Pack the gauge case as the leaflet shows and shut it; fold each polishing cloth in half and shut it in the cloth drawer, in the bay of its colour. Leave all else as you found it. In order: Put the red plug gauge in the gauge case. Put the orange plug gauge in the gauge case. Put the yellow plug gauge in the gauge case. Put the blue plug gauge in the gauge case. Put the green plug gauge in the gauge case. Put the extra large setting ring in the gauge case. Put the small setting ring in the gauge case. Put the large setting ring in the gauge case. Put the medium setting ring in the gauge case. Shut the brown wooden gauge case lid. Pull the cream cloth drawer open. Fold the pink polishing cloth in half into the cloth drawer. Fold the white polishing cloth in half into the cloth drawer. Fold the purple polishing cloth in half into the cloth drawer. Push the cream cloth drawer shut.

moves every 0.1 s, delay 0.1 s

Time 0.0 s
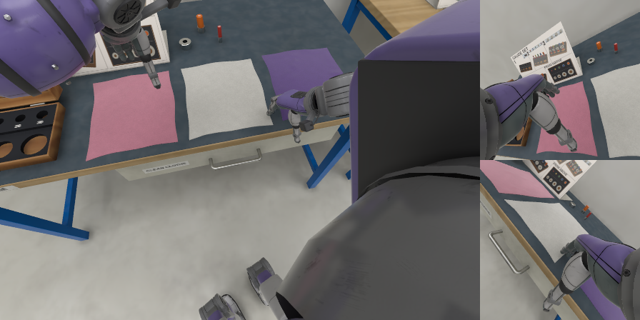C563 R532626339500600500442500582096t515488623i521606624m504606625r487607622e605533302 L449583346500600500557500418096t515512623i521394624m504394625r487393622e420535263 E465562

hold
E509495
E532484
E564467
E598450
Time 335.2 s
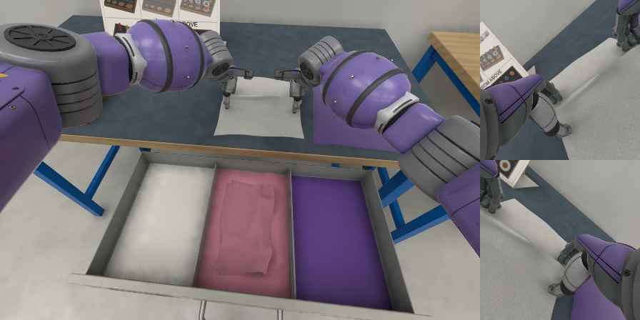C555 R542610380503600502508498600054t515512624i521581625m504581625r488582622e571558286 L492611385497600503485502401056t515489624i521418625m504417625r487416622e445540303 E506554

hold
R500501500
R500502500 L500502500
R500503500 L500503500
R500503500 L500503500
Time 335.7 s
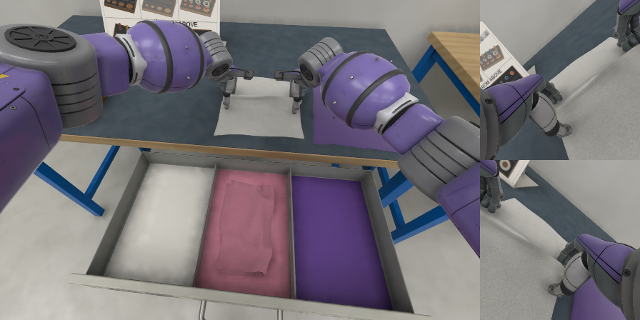C555 R542611380503600502508498600054t515512624i521581625m504581625r488582622e571558286 L492611385497600503485502401056t515489624i521418625m504417625r487416622e445540303 E506554

R500503500 L500503500
R500503500 L500504500
R500504500
R500505500 Lt501501500
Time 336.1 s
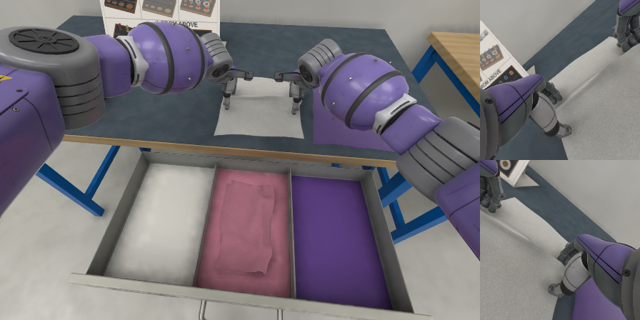C555 R542612380503600502508498600054t515513624i521581625m504581625r488582622e570559286 L492612385497600503485502401056t514489624i521418625m504417625r487416622e446540303 E506554

L499505500
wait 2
Rt501506500i500495500m500495500r500495500 L499504500t501495501i500505500m500506500r500506500
Lm500511500r500511500
R501504501i500495500m500495500r500495500 Li500505500m500505500r500505500
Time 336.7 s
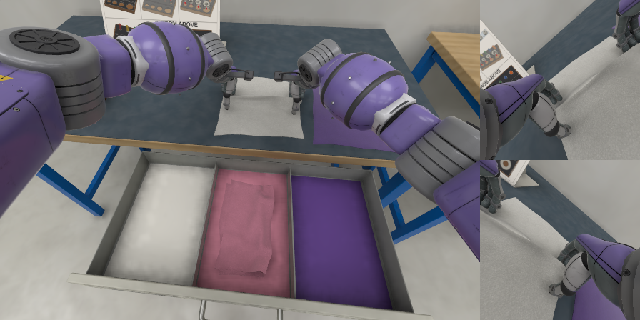C555 R542612380503600502508498600053t514513624i521580625m504580625r488581622e570559286 L492612385497600503485502401055t514488624i521419625m504418625r487418622e446540303 E506554

Rt501505500i500495500m500495500r500495500 Lt501496500i500505500m500505500r500505500
Rt501501500i500499500m500499500r500495500 Lt501496500i500505500
R501504501t501509499i500496499m500498499r500495500 Lt501500500
Rt501503500i500498500m500498500r500499500 Lt501487498i500505499m500503499r500505500
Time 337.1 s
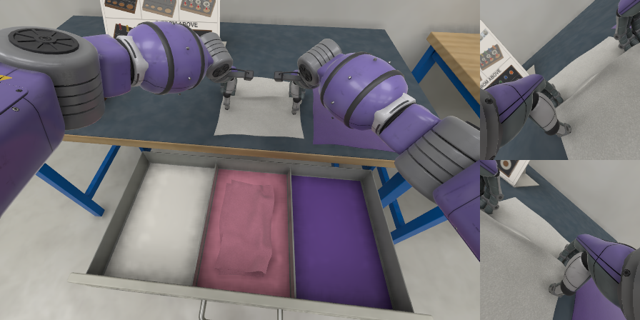C555 R542612380503600501508498600046t514513624i521574625m504574625r488574622e570559287 L492612385497600502485502401046t514487625i521426625m504427625r487426622e446540304 E506554

Rt501502500i500499500m500500501 L500504501t502475495i500511498m501507498r500505500
Rt502514499i500494500m500497500r500497500 Lt503465491i499516496m501509497
Rt501504500i500499500m500499500r500501500 Lt503473493m500508498r500505500
Rt501506500i500499500m500498500r500499500 Lt501492499i500507499m500506500r500506500
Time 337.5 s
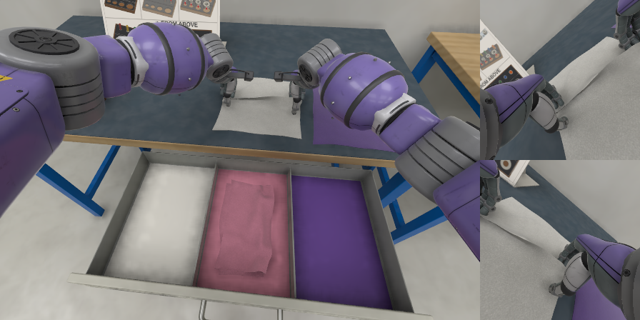C555 R542612380503600502508498600044t514513624i521571625m504573625r488572622e570559286 L492612385497600503485502401016t516466621i521436623m504434623r487431622e446541303 E506554

Rt502517498i500495499m500496499r500495500 L499502501t499505503i500502501r500507500
R501503501t502525495i500489497m500493498 L499503501t499508503i500501501m500502501r500506500
Lt499507503i500500501m500502501r500506500
R501503501t501513498i500494499m500495500r500496500 L499504500t499506502i500499501m500501501
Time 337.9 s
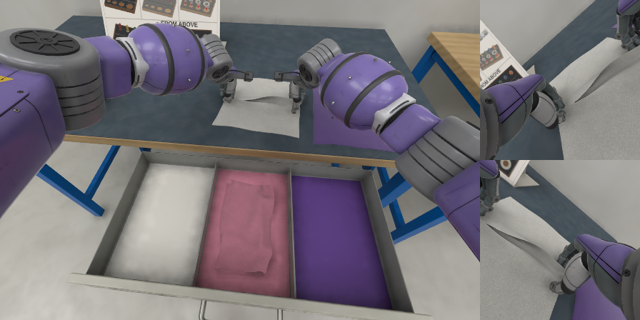C555 R542612380503600501508498600027t515524623i521565624m504568624r488567622e570559286 L492612385497600503485503401006t516462621i520441623m504439624r487439622e446541303 E506554

R500502500t500499501i500499501r500495500 Lt500505502i501498502r500503500
R501503500t499494503i500501502 L499505499m500500501r500502500
Rm500498500r500495500 Lt500505502
Rt499495502i500501501m500498500 L500505499r500502500
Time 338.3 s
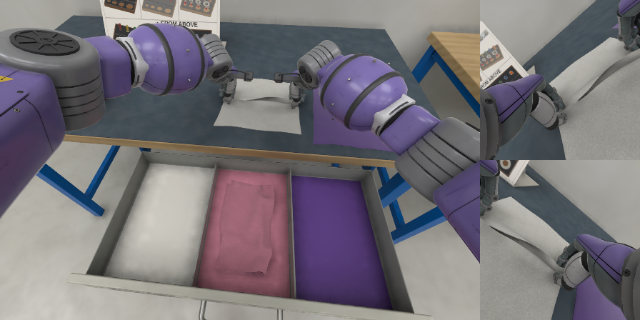C555 R542612380503600502508497600013t516534622i521560624m504564624r488562622e570559286 L492612386497600504485503401009t516466622i521442624m504440624r487443622e446541303 E506554

Rm500498501r500496500 Lm500501500
R501505499t499494502 L500504499t499504501
Rm500498500
R501505499m500498500r500499500
Ri500500501r500499500
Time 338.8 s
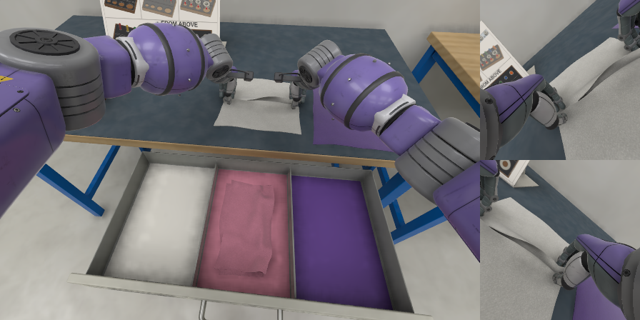C555 R542612381503600503508497600013t516534623i521560624m504562625r488557622e570559286 L492612385497600504485503401009t516466623i521442624m504441625r487445622e446541303 E506554

Lt499505501
Rm500498500r500499500
Rm500497500r500498500
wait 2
R501505498t500496501i500500501
Ri500501500m500499499r499502500 Li500497501m500499500r500498500
Rt499497501i500503500m500501500r499507500 Lt499503501i500495501m500497500r500494500
Ri500504500m500502500r500509500 Lm500496500r500492500
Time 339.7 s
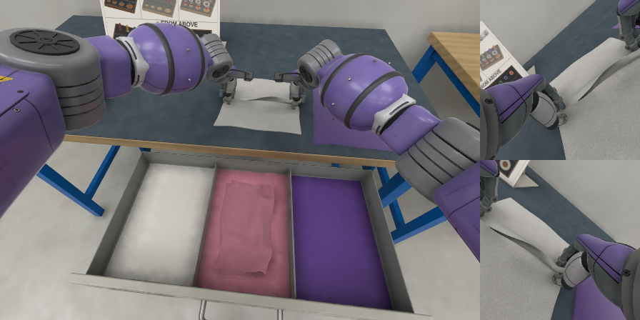C555 R542612381503600503508497600013t516532623i521559626m504561625r488555622e570559286 L492612385497600504485503401010t516467623i521442624m504440625r487445622e446541303 E506554

Rm500502500 Li500494501r500493500
R501504500i500503500m500502500 Lt500505502m500498501
R501504500t499495502i500504500 Li500494502
Rm500502500 L499505500t500507503i500494502
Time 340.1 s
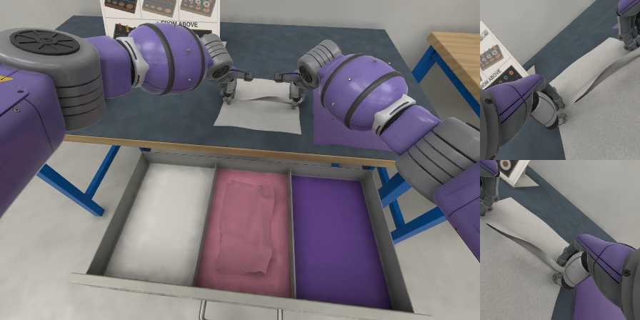C555 R542612380503600502508497600013t515534623i521561625m504562625r488563622e570559286 L492612385497600503485503401012t515466623i521440624m504437625r487436622e446541303 E506554

Rt499494502m500501500 L499505500t500507502
Rt499493502i500499500 Lt500508502i501494501
Lt499509502
Rt499499501i500498500m500497500r500496500 Lt500501501i500502500m500504500r500504500
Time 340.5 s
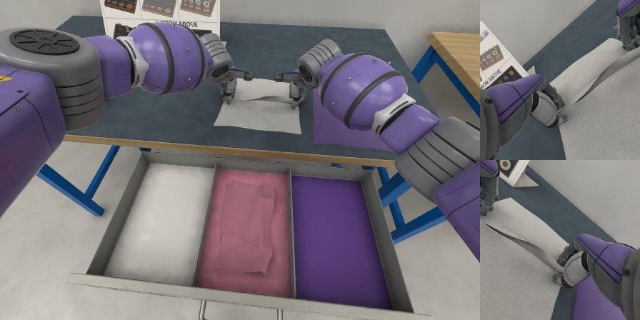C555 R542612380503600502508497600016t515533624i521565625m504564625r488564622e570559286 L492612385497600503485503401014t515466624i521437625m504437625r487436622e446541303 E506554

Rt500503500i500496500m500495500r500495500 L499505499t500497501i500505500m500505500r500506500
R501504499t500504500r500495500 L499504499t500496500i500506500m500506500r500506500
Rt500504500i500496500m500495500r500495500 Lt500495500i500508499m500506500r500506500
R501504500500500499500t500504500i500496500m500495500r500495500 Lt500494499i500507499m500506499r500506500
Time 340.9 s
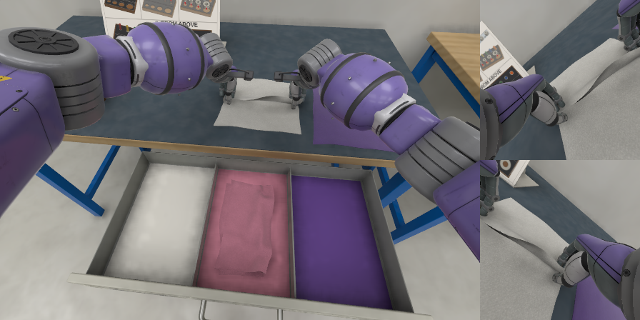C555 R542612380503600502508498600010t515535624i521561625m504560625r488559622e570559286 L492612385497600503485503401010t515464625i521438626m504441626r487441622e446540303 E506554

Rt500505500i500496500m500495500r500495500 L500504500i500507499m500506499r500506499
R501503501t499506500i500496500m500495500r500494500 Lt500493499i500506500m500507499r500506499
Rt499501499i500495500m500495500r500494500 L500503501t499495499i500506499r500506500
Ri500495500m500494500r500494500 Lt499497499i499507499m500501499
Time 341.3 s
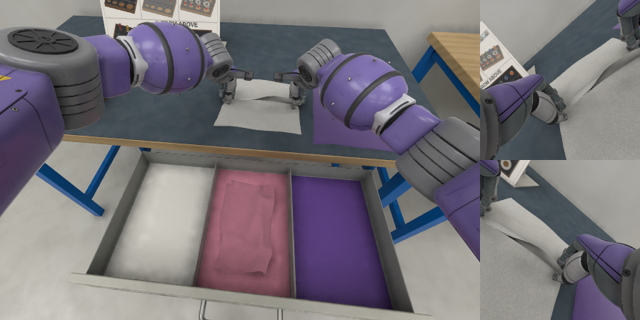C555 R542611380504600502508497600004t516536625i521556625m504555626r488553622e570559286 L492612385497600503485503401004t516464625i522444626m504445626r487449621e446540303 E506554

Ri500495500m500494500 Lt500489497i499506498m500504498
Ri500494499m500495499 L499504499t501479493i499511496m500507497
Ri500494499 Lt503470488i499515493m501509496
Rt500509498m501496498 Lt503469486i498517492m501510495
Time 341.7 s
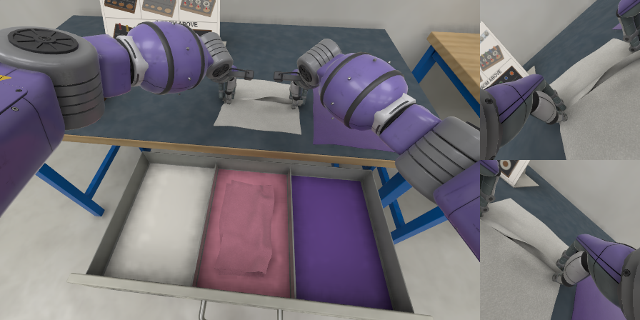C555 R542611380504600503508497600002t515534625i521552626m503550626r488547622e570559286 L492611385497600503485503401002t515463625i521446626m504446626r487453622e446540303 E506554

Rt501519494i499491496m501494497 Lt502472487
Rt502528489i498485493m501491495
Rt503529488i498484493
Rt503528488
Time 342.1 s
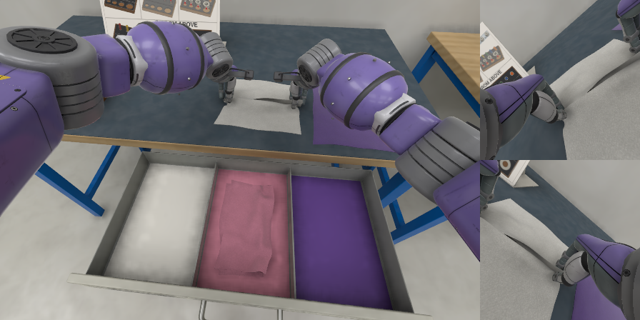C555 R542611380504600503508497600000t515535625i520552626m503549626r488547622e570559286 L493611385497600504485503401000t515460625i516445626m504446626r487453622e446540303 E506554

hold
Rm503490495
Rt503528488
R501502499 L498502499
R501498499t503529488 L498499499
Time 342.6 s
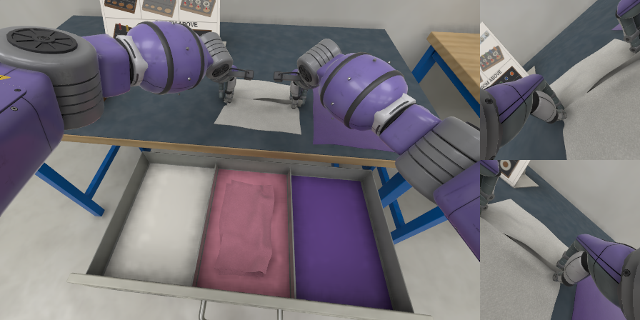C555 R542611380504600503508497600000t515536625i520552626m502549626r488547622e570559286 L493611385497600504485503401000t515460625i516445626m504446626r487453622e446540303 E506554

R501492499499500500500 L498493500
R501485499 L498486500
R501480499i500483492 L499480499
R500478499 L500478498
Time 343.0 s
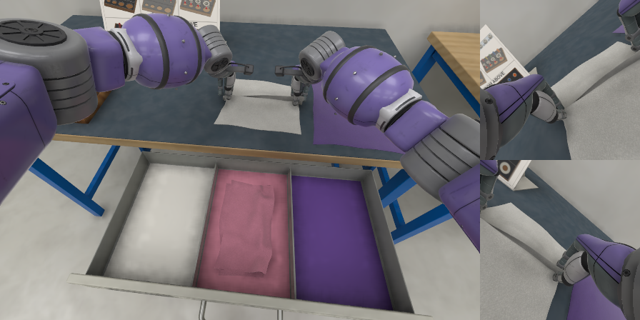C555 R542607380504600502508498600000t515536625i520552626m502549626r488547622e571558286 L492607385497600503485503401000t515460625i516445626m504447626r487453622e444538303 E506554

R500478498 L500478498
R500478496499500501500 L500479497499500500500
R500478494i503483493 L499479495
R500478493 L499478493e492484500
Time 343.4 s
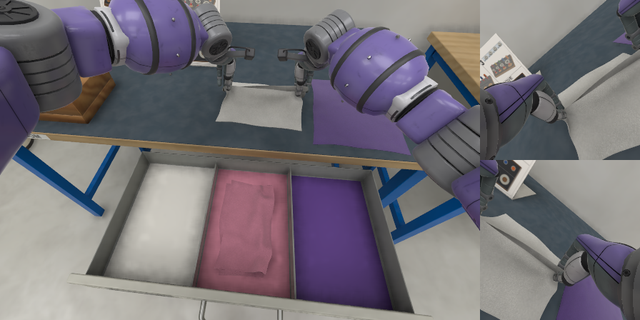C555 R542597378503600501508498600000t514536625i517551625m502549626r488547622e574555286 L492597384497600503485502401000t515460625i516445626m504447626r487453622e441533303 E506554

R500479493 L498478493499500499500e491483499
R500479494499500501500 L498479493
R500478494 L498479493
R500478494499500501500 L498479493499500500500
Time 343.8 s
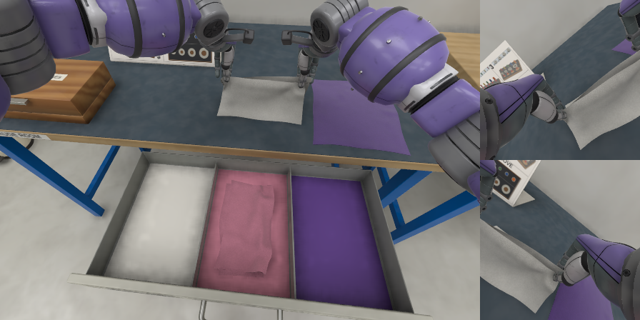C555 R542588376502600501508499600000t515536625i518551626m502549626r488547622e577552286 L492588380498600502485502401000t515460625i516445626m504447626r487453622e437527303 E506554

R500478493 L498478493
R500479492e507489501 L499478493499500499500
R499478493499500501500 L499478494
R500479494 L500479494499500500500
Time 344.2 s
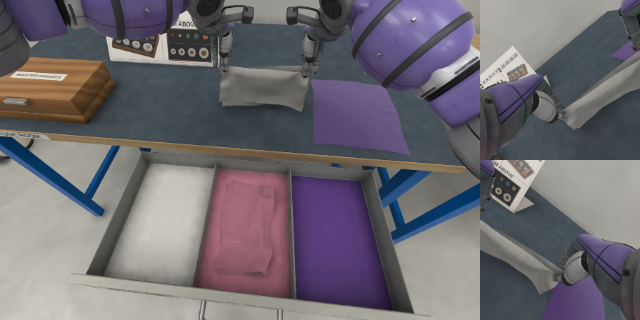C555 R542578372501600500508499600000t515536625i518551626m502549626r488547622e580548286 L491578377499600501485501401000t516460625i516445626m504447626r487453622e433522302 E506554

R500480494 L500481494499500500500
R499484494 L499484495
R499489496 L499489496
R500493498 L500493498
